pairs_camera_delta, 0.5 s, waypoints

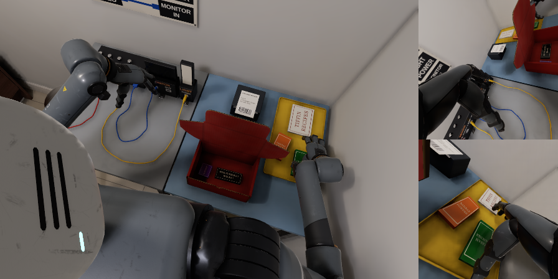R 358 76 976, -4 42 91, 30 -86 41, 96, tips 17 -37 106, 32 130 106, 6 131 108, -20 131 104. L -227 -134 800, -11 46 88, -81 47 -35, 96, tips 17 13 122, 29 -106 123, 6 -107 125, -18 -107 121. Base. Camera 950, 4 -42 -91

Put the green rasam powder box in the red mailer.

R: position x=+0 y=+9 z=+16 rotation rx=+0.0 ry=+0.3 rz=+0.1 thumb thumb_x=+0 thumb_y=+11 thumb_z=+9 index index_x=-2 index_y=-12 index_z=+10 middle middle_x=+0 middle_y=-12 middle_z=+10 ring ring_x=+2 ring_y=-12 ring_z=+10 | L: position x=+0 y=+0 z=+0 thumb thumb_x=+0 thumb_y=+0 thumb_z=+0 index index_x=+0 index_y=+0 index_z=+0 middle middle_x=+0 middle_y=+0 middle_z=+0 ring ring_x=+0 ring_y=+0 ring_z=+0 | base forward=+0 left=+0 turn_left=+0.0
